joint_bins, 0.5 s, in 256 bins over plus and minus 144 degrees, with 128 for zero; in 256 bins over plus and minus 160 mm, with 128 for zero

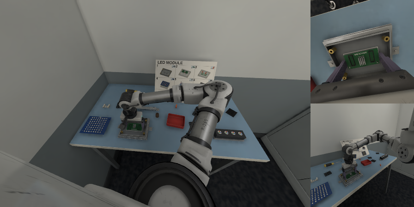R joints 23 100 -99 128 -89 77 -88, 535 245 22, 3 0 -100, -22 98 0, 93. Torso joints 587. Base. Camera 246 23 579, 66 20 -72, 29 -96 0

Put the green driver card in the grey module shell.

128 128 128 128 128 128 128 251 128 128 128 128
